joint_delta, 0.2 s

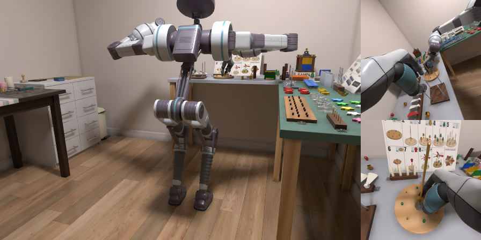R joints 125 54 -96 135 41 -79 124, 667 -100 841, 19 39 -90, 89 -46 -1, 8, tips 22 38 153, 24 78 155, 9 55 79. L joints 100 75 -38 118 131 -67 -34, 572 241 1089, 7 -37 -93, -19 91 -37, 32, tips 21 -32 153, 30 -84 155, 6 -84 154. Torso joints 277. Base. Camera -1533 -491 1032, 91 33 -26, 34 -94 -2

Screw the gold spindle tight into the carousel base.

R487400515486526267722492t501517496i502484495m500500500 L500500500500500501499499t500501500i500500500 B500500500
